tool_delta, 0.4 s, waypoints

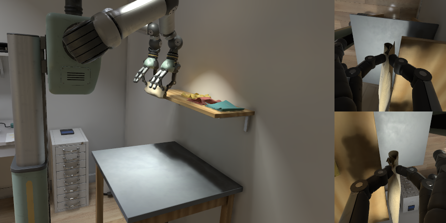R 5 156 1228, -13 99 -7, -87 -15 -48, 1, tips 0 -2 143, 23 78 145, 0 17 145, -23 77 145. L -103 155 1428, -12 99 -6, 87 14 48, 1, tips 0 4 143, 23 -78 145, 0 -14 145, -23 -87 142. Base. Camera 560, 2 22 98, 100 -7 0

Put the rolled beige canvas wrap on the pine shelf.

R500466503499500500499t500522486i500500500m500466481r500500500 L501535503502500500499t500479487i500500500m500534481r500497498 B500500500
